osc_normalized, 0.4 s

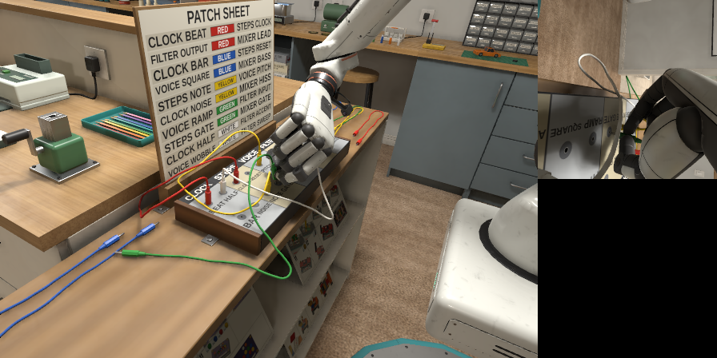R 515 31 63, 49 50 -72, -71 70 0, 0, tips 24 53 154, 26 78 157, 9 64 89, -14 61 79, -31 59 72. Base. Camera 234 579 421, 40 -76 -51, -87 -50 6

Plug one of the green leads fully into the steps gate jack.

[-0.036, -0.033, -0.009, 0.015, -0.006, 0.000, 1.00, 0.000, 0.006, -0.001, 0.000, -0.006, 0.000, 0.000, 0.000, 0.000, 0.000, 0.000, 0.000, 0.000, 0.000, 0.000, 0.000, 0.000, 0.000]
